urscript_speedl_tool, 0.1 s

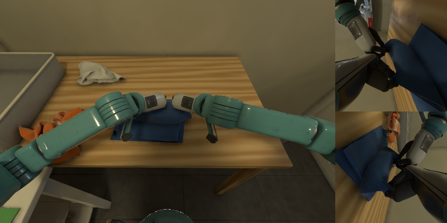R 65 421 364, 18 71 68, -95 -5 30, 0, tips 14 37 124, 22 51 126, 2 49 126. L -54 421 368, -16 71 68, -96 5 -28, 1, tips 14 -33 125, 22 -49 125, 8 -49 126. Base. Head 0 53. Camera 527, 0 79 61, 100 0 0

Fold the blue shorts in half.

speedl(in_tool([-0.129, 0.043, 0.059, 0.05, 0.03, 0.03]), a=5) # right
rq_move(255) # right
set_thumb([0.000, 0.000, 0.000]) # right
set_index([0.000, 0.000, 0.000]) # right
set_middle([0.000, 0.000, 0.000]) # right
speedl(in_tool([-0.134, -0.040, 0.058, 0.00, 0.00, 0.00]), a=5) # left
rq_move(255) # left
set_thumb([0.000, 0.000, 0.000]) # left
set_index([0.000, 0.000, 0.000]) # left
set_middle([0.000, 0.000, 0.000]) # left
set_base([0.000, 0.000, 0.00])
set_head([0.00, 0.00])
